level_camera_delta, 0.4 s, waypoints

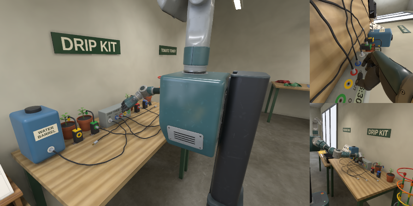R -229 424 1058, -60 74 30, -44 0 -90, 12, tips 17 28 107, 17 66 108, 6 44 74, -10 40 66, -22 39 59. Base. Camera 513, 0 31 95, 100 -2 0

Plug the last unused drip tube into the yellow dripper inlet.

R519493463500480499510t499493500i499506500m500500500r500500499l501500499 B500500500
